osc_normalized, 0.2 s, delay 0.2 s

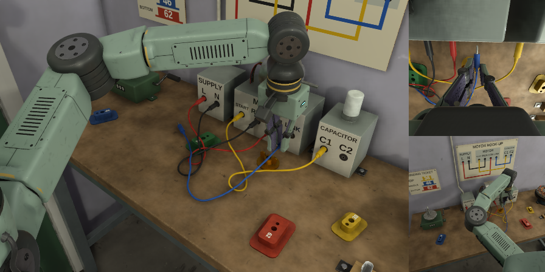R 792 66 65, 10 4 -99, 30 -95 0, 11. Base. Camera 332 -355 549, 42 67 -61, 83 -55 -3

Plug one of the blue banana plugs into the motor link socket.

[0.055, 0.016, -0.003, -0.002, 0.006, -0.007, 1.00, 0.000, 0.000, 0.000]
